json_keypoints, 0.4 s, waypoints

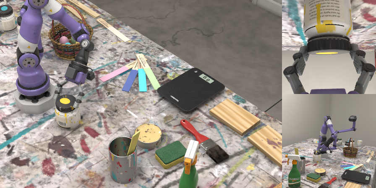R 139 -105 95, -31 -62 -72, 89 -45 0, 70. Camera 461 -1284 1173, -4 75 -66, 100 6 0
{"arm": {"points": [176.3, -30.8, 181.6, 98.7, -84.8, 95.2, 178.8, -125.0, 94.8]}}

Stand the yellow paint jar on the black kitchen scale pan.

{"arm": {"points": [176.2, -30.9, 181.3, 103.1, -86.9, 94.6, 174.2, -123.1, 94.8]}}
